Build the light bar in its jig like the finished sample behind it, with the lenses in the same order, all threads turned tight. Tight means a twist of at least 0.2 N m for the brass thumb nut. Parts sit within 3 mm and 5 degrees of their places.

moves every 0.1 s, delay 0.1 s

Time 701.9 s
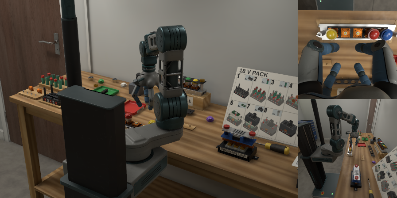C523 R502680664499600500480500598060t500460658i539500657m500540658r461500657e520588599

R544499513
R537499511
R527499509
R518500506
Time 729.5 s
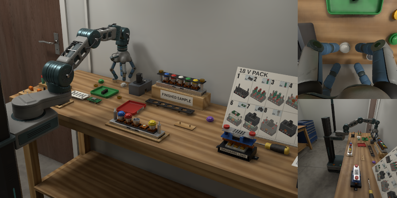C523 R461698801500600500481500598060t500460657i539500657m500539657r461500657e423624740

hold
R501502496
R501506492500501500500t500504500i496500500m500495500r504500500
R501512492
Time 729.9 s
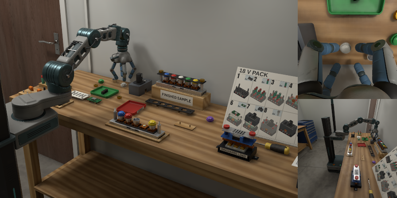C523 R461699799500600500481500598059t500461657i539500657m500539657r461500657e423623739

R501518496t500504500
R500520499t500500501i500500501m500499500r500500501e504508499
R499518500t500503499i495500499m500495498r505500499
R500513499t500502500i498500500m500499500r502500500
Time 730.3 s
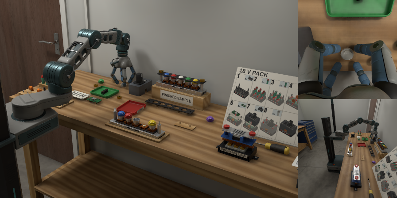C523 R461706798500600500481500598052t500464658i536500657m500535657r464500657e424624738

R500508499t500504499i495500499m500495499r505500499
R500504500t500499501i501500501m500502501r499500501
Rt500502499i495500499m500496499r505500499
Rt500499501i501500501m500502501r499500501
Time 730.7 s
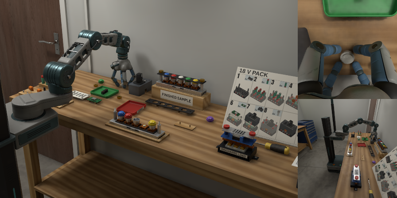C523 R461709798500600500482500598046t500467657i532500657m500532657r468500657e425626739

Rt500504500i496500500m500497500r504500500
Ri497500501m500497501r503500501
Rt500505500i496500500r504500500
Rt500505500i495500500m500496500r504500500
Rt500505500i495500500m500495500r505500500
Rt500505500i495500500m500495500
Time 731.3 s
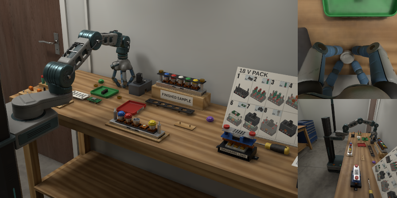C523 R461709798500600500482500598036t500473657i527500657m500528657r472500657e425626739

Rt500505500i498500500m500495500r502500500
Rt500502499i496500498m500497498r504500498
Rt500505497i491500496m500491496r509500496
Rt500508495i486500493m500486493r514500493
hold
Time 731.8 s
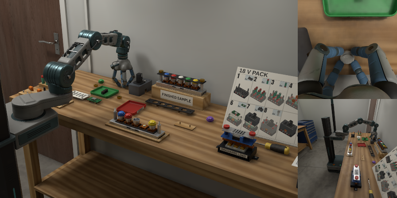C523 R461709798500600500482500598032t500475657i525500657m500526657r474500657e425626739

Ri487500494r513500494
hold
hold
R500492500
R500483498
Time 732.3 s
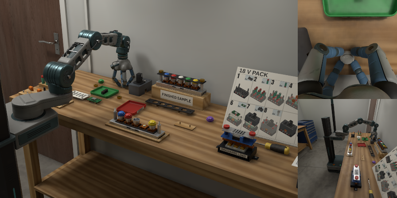C523 R461708798500600500482500598031t500475656i524500657m500525657r475500657e424625738

R500473494
R499467487
R498464475
R497466461
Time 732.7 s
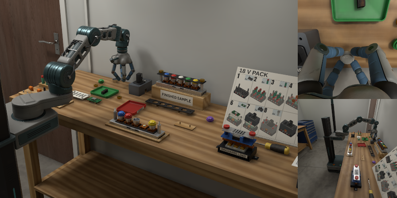C523 R461695793500600500482500598031t500475656i524500657m500525657r475500657e423616732

R498473451
R498482446
R499490444
R501494443
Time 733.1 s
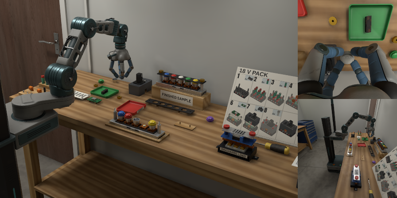C523 R460687774501600501482500598031t500475656i524500657m500525657r475500657e421605718

R502497443
R503499443
R504500443
R506500443e496490458
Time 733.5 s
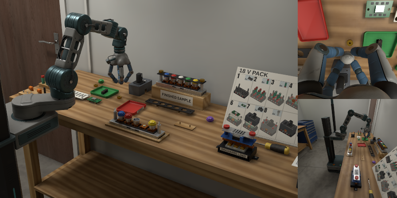C523 R461686749501600500481500598031t500475656i524500657m500525657r475500657e419596698

R507500444e496492459
R508500443
R509500444
R511499445
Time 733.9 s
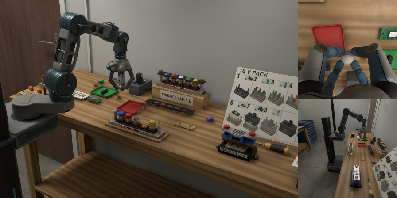C523 R464686725500600500481500598031t500475656i524500657m500525657r475500657e416592681

R513499445
R514500445
R514500445
R515500445
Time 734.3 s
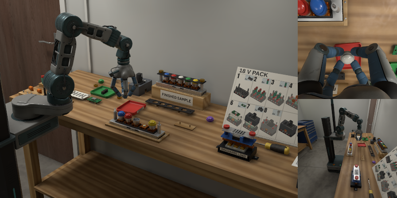C523 R470686701500600500481500598031t500475656i524500657m500525657r475500657e414590667

R517501446
R518502446
R520503447
R520505449
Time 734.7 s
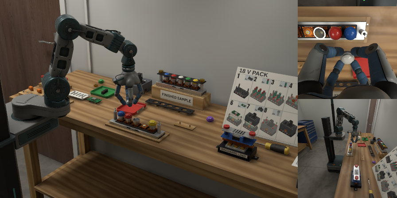C523 R477686678500600500481500598031t500475656i524500657m500525657r475500657e414590658

R517508457
R514509467
R509509479
R505509488
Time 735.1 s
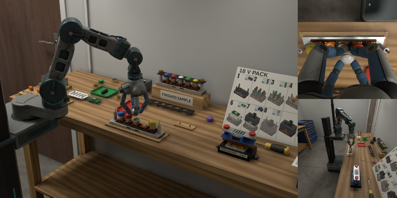C523 R484690661500600500481500598031t500475656i524500657m500525657r475500657e419592651

R503507494
R501504498
R500502500
hold
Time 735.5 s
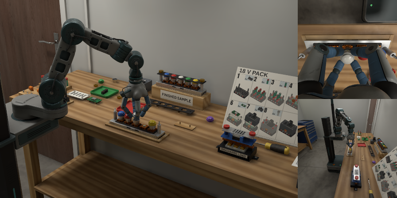C523 R485692658500600500482500598031t500475656i524500657m500525657r475500657e421593650

Rt500507498
hold
hold
R500501501
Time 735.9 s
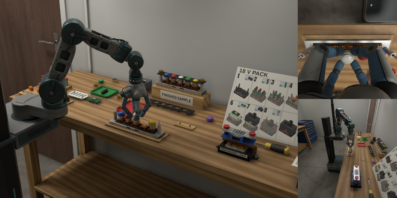C523 R485692658500600500482500598031t500475657i524500657m500525657r475500657e421593650

R500502501
R500503501
R500505500
R500506500
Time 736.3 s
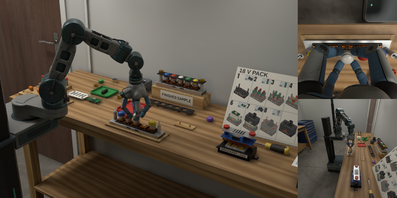C523 R485694659500600500482500598031t500475657i524500657m500525657r475500657e422593650

R500506500
R500505500
R500503500
R500502500
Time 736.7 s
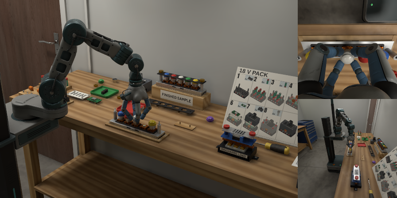C523 R485696659500600500482500598031t500475657i524500657m500525657r475500657e423594650

hold
Rt500505498i492500497m500491496r508500497
Rt500501499i498500499m500498499r502500499
Rt500498500i502500500m500502500r498500500
Rt500496500i504500500m500504500r496500500
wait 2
Rt500498500i502500500
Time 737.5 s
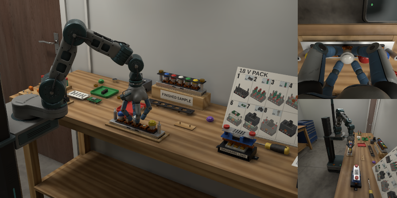C523 R485696659500600500482500598038t500471657i528500657m500529657r471500657e423594650

Ri502500500m500501500r499500500
Rm500501500
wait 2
R500493500
R499485502t500493500i507500500m500507500r493500500
R497480510t500491500i509500500m500510500r490500500
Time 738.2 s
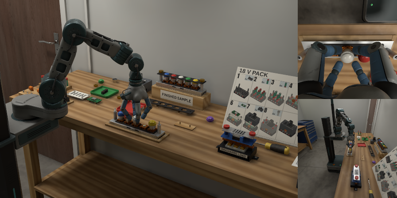C523 R485693659500600500482500598043t500469657i531500657m500531657r469500657e422593650

R495480520
R491485535e491497510
R488491546
R487495551
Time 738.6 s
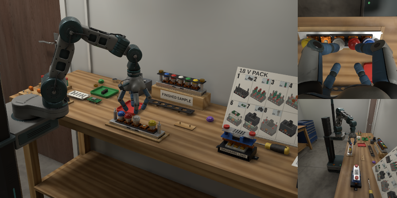C523 R481687672500600500482500598060t500461657i539500657m500540657r460500657e418592655

R487497553
R487499553
R487500552
R487500552
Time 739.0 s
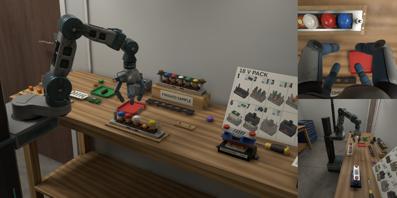C523 R476686692500600500482500598060t500461657i539500657m500540657r460500657e417591662

R487500552
R486500552
R486500552
R487500552
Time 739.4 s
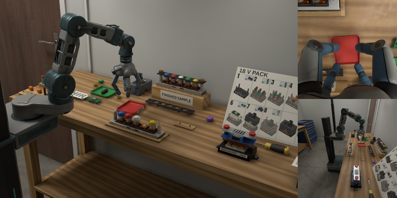C523 R471686714500600500482501598060t500461657i539500657m500540657r460500657e418592673

R487500552
R487500552
R487500552
R487500552
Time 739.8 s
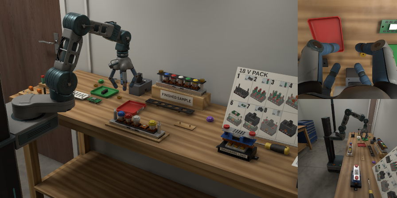C523 R465686737500600499482501598060t500461657i539500657m500540657r460500657e419594687

R487500552
R487500552
R487500552
R487500551
